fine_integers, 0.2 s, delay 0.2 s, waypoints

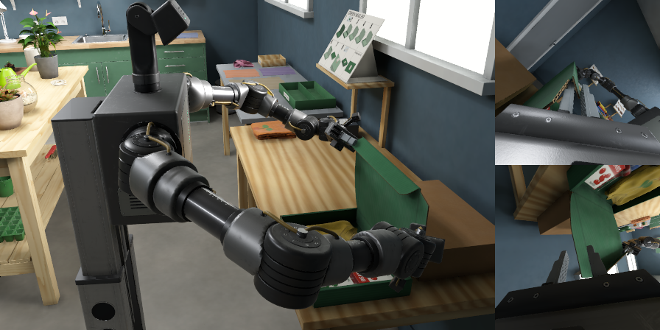R 661 -230 1050, 45 78 -42, -87 50 0, 36. L 634 205 1121, 18 -98 11, -79 -7 61, 14. Base. Camera 222 -1112 1658, 5 91 -41, 100 -7 -2
66140,-22976,105045,-10395,17926,6575,3590,63388,20498,112056,14237,-5385,8789,1351,0,0,0

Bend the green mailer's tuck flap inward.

66140,-22928,105022,-10395,17932,6578,3590,63469,20507,111811,14356,-5025,8330,651,2,0,-15
